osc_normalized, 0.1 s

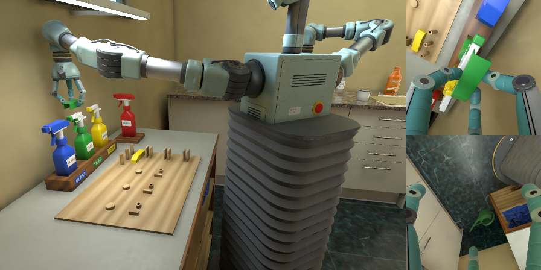R 306 -388 312, 0 0 -100, 0 100 0, 142, tips 0 -82 147, 71 41 147, -71 41 147. L 411 692 272, -2 -2 -100, -43 90 -1, 28, tips 0 20 145, 23 -13 147, -18 -6 144. Base. Camera -602 640 494, 83 -42 -36, -44 -90 2

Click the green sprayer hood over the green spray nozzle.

[0.000, 0.000, 0.000, 0.000, 0.000, 0.000, -1.00, 0.000, 0.000, 0.000, 0.000, 0.000, 0.000, 0.000, 0.000, 0.000, -0.007, -0.011, -0.046, -0.023, 0.016, 0.007, 0.82, 0.000, 0.000, 0.000, 0.000, 0.000, 0.000, 0.000, 0.000, 0.000, 0.000, 0.000, 0.000]
